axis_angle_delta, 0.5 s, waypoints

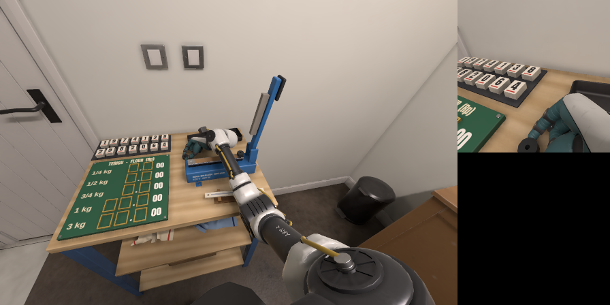R 674 -236 17, 10 70 -71, 99 -14 0, 12, tips 15 28 124, 16 65 125, 6 45 63, -10 43 56, -22 42 51. Base. Head -35 37. Camera 112 -53 555, 59 -45 -67, -56 -82 5

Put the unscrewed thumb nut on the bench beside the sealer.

position: 0.1 0.0 0.6; rotation: 0.02 1.00 -0.05 0.1; gripper: 1.7; thumb: 0.0 -0.5 0.0; index: 0.0 0.5 0.0; middle: 0.0 0.0 0.0; ring: 0.0 0.0 0.0; little: 0.1 -0.1 0.1
base: 0.0 0.0 0.0
